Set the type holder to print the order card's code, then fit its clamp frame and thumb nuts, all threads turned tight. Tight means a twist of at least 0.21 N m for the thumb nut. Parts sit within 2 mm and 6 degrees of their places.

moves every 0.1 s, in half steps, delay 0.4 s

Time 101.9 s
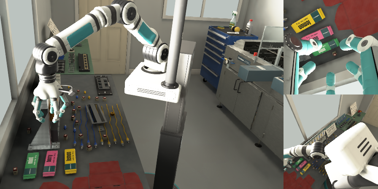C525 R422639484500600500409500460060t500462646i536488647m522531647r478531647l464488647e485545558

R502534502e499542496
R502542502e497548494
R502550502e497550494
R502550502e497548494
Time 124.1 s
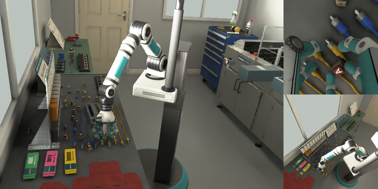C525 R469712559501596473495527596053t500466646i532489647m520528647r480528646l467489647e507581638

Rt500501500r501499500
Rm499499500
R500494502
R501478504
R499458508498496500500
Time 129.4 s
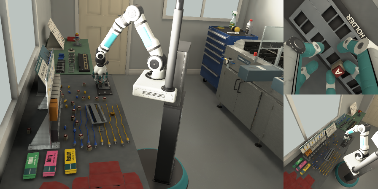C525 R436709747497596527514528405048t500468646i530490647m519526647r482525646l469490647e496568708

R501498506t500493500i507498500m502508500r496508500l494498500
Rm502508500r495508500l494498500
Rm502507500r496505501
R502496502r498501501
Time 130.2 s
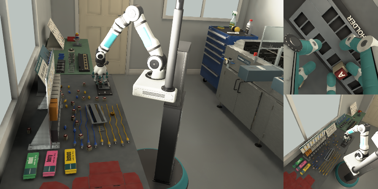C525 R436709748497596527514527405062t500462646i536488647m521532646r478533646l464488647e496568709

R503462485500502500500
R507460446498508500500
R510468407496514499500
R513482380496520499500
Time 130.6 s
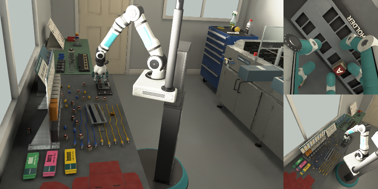C525 R436708748496596527514528405064t500461646i537488647m523534646r477532647l463488647e497567708

R515494365496522499500
R514498361494522499500
R516498361493522497500
R516500363493522497500
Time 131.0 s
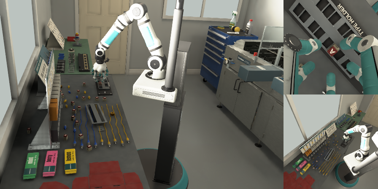C525 R437700736498596526509526404062t500461646i537488647m523532646r477532647l463488647e503563702

R516500361494522499500
R516500361492524499500
R516500361492524499500
R516500363492522499500
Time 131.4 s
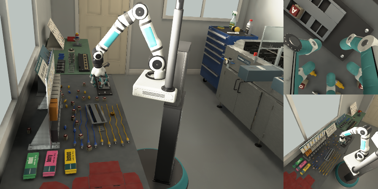C525 R439699711502597524495524403062t500461646i537488647m523532646r477532647l463488647e505562692

R514498361492522501500
R514498361494524501500
R516500361494524501500
R516500361492522499500
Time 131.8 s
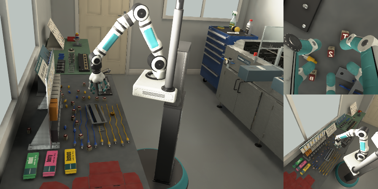C525 R442699677507598519477520405062t500461646i537488647m523532646r477532647l463488647e504562682

R516498361492522499500
R514500361492524501500
R514500361492524501500
R516500361494522501500
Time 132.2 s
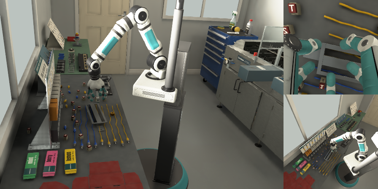C525 R445699646509599515461517410062t500461646i537488647m523532646r477532647l463488647e503565672

R516500361494522503500
R516500361492522503500
R516498361492524501500
R514498361494524501500
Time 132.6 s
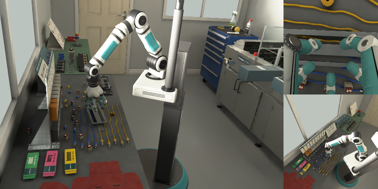C525 R448699616510599509446513417062t500461646i537488647m523532646r477532647l463488647e501570660

R514500361494522503500
R516500363492522503500
R516500363492522503500
R515512365495522505500
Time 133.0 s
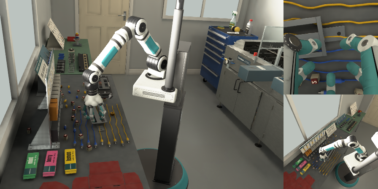C525 R451699586510599504433509427062t500461646i537488647m523532646r477532647l463488647e500578647

R512528374495520505500
R510540407494516503500
R507540446496510501500
R502524477
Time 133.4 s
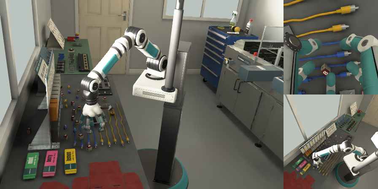C525 R454699556508600499421506438062t500461646i537488647m523532646r477532647l463488647e500591632

R499508496
hold
hold
R502514502t500501501i497501500r501498500l502501500
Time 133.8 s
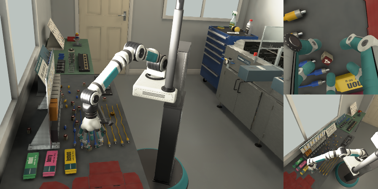C525 R456706536506600496415503448062t500461646i537488647m523532646r477532647l463488647e500608621

R504528501t500504501i494502500m498497501r503495500l505502500
R505530503
R503522504t500506500i495502500m498496501r503495500l505502500
R502512502t500502499i498501499m499498499r501499499l501500499
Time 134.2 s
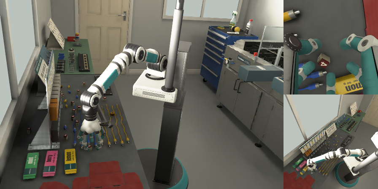C525 R456708534506600496414503448062t500461646i537488647m523532646r477532647l463488647e500609620

R502502502t500503499i497501499m499498499r502498499l503501499
Ri499500500m498497500r501499500l502500500
Rt500501500m498498500
hold
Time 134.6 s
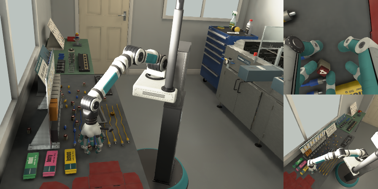C525 R456714534506600496414503448054t500465647i532490647m521529647r480528647l468490647e499612619

Rr500499500
Rl500501500
R500494502r500498500
R501478504
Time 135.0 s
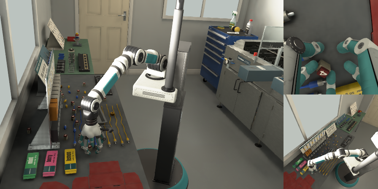C525 R456715534506600495414503448049t500468646i530490647m519527647r481527647l470490647e499612619

R502458510500502502500
R500434536500504502500
R498424571500506500500r500499499
R496442602500508500500l500502499
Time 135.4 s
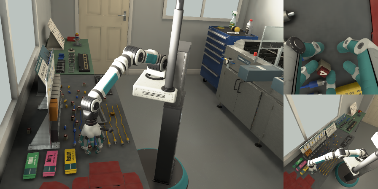C525 R456714534506600495414503448049t500468646i530490647m519526647r481526647l470490647e499612619

R497470620500510500500
R495490631500512500500r500499499
R496496637502512500500
R496498639502512500500l501501500
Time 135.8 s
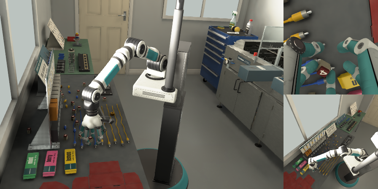C525 R456702541505600495413502451048t500468646i530490647m519526647r482526647l470490647e501599626

R497498641502512500500r499498500
R497498641502512498500
R496498639502512500500
R494498639502512500500
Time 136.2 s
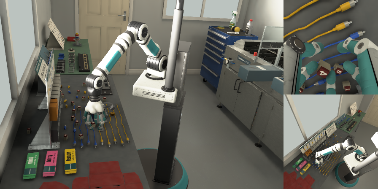C525 R455699569504600494409501458048t500468646i530490647m519526647r482526646l469490646e503580642

R497498641502512500500r500498500
R497498641502512500500
R496500639500512500500
R494500639502512500500l502502500
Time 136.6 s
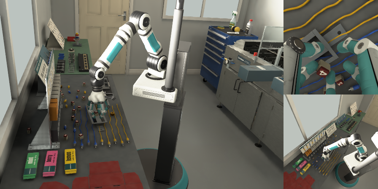C525 R454699599504600494406502467048t500468646i530490647m519526647r481526646l469490647e506569657

R494498639502512500500
R494498639502512500500
R494498639502512502500
R494498639502512502500l501502499
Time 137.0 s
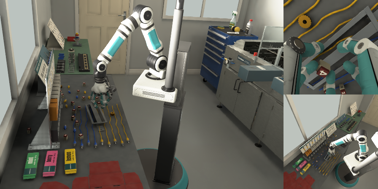C525 R453699626504600493403502474048t500468646i530490647m519526647r481526647l469490647e509562672

R494498639502512500500
R495500641502512500500
R495498641502512500500
R495498641502512500500
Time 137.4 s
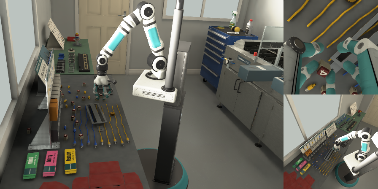C525 R452699659503600493401502484048t500468646i530490647m519526647r481526647l470490647e513559683

R493498641502512500500
R493498641504512499500
R493498641504512499500r500498499
R492500640502512502500
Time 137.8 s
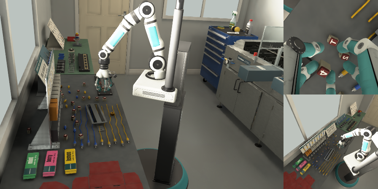C525 R451699689503600492400502493048t500468646i530490647m519526647r481526647l470490647e515558692

R494504635502510502500
R496512604502508500500
R495522566502506500500r500498500
R496518533
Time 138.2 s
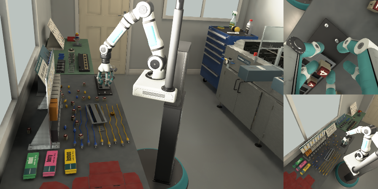C525 R450699716502600492400503501048t500468646i530490647m519526647r481526647l470490647e512559702

Rl500502499
hold
hold
hold
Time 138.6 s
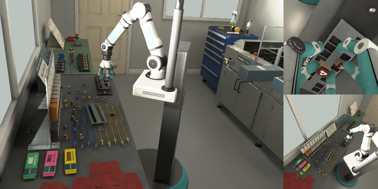C525 R449701740501600492400502508048t500468646i530490647m519526647r481526646l470490647e507563712

R500506502
R501514504
R501520504l501501500
R502520502
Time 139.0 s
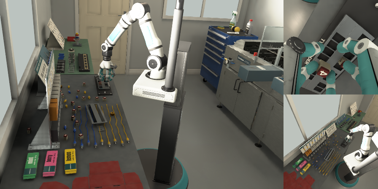C525 R449702743501600493400502509048t500468646i530490647m519526647r481526647l470490646e506564712

R502520500
R502518500
R502512502
R502508502r500498499
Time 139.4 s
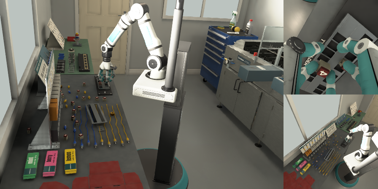C525 R448705743501600493400502509048t500468646i530490647m519526647r481526647l469490646e504565714

R502506500l502502500
R502504500
R502502500
hold
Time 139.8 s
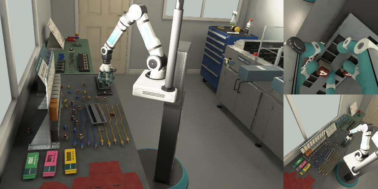C525 R448709743501600493400502509048t500468646i530490647m519526647r482526647l469490646e501567715

hold
Rr499498500
hold
hold
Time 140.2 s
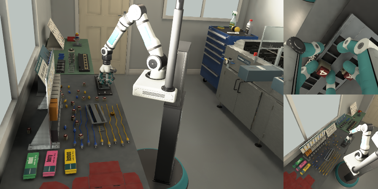C525 R449711743501600493400502509048t500468646i530490647m519526646r482525646l470490647e501567716

hold
Rl501503500
Rr500499500
hold
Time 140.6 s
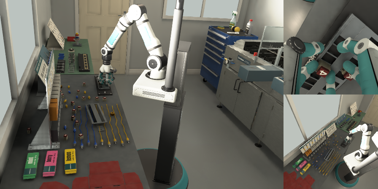C525 R448711743501600493400502509048t500468646i530490647m519526646r481525647l470490647e501567716

Rl501503499
R504500497t500497500i504499499m502503500r497502499l497502499
Rt500493500i507498500m504505500r494505499l492500499
R503498495m504505500r494506499l491499499
Rr495505500l492498500
R502496498r499503500l497498500
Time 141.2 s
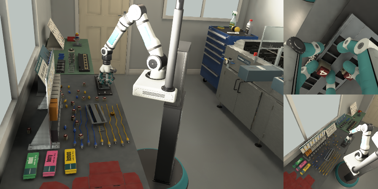C525 R449711743501600493400502509048t500468646i530490647m519526646r481526647l470490647e501567716

Rr501501501l500498501
R502494500l502499501
R502490500
R500480500r501499500l501500500
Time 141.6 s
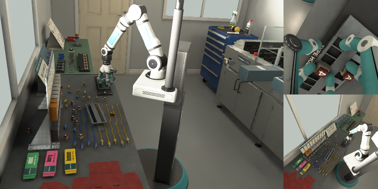C525 R449711743501600493400502509060t500462647i536488647m522530646r476530646l463490646e501567715

R496466499
R472456493
R436454485
R407466478
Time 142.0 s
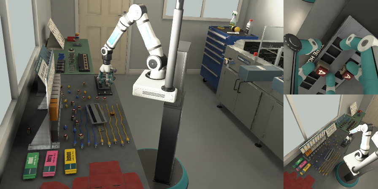C525 R449709742501600493400502509062t500461647i537488647m523531647r477532647l462488647e502566715

R390484475
R384504474
R384522474
R405534478
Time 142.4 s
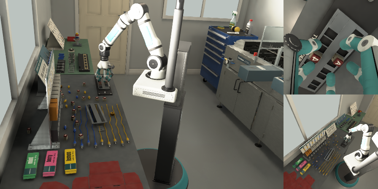C525 R444702741501600493400502509062t500461647i537488647m523531647r477532647l463488647e503565712

R439540487
R468532493
hold
R500502502
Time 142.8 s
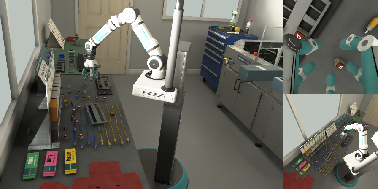C525 R417701735502600493400503509062t500461647i537488647m523531647r477532647l463488647e489574712

hold
hold
hold
R504512499500498500500t500501500i498501500m499499500r501498500l502500500
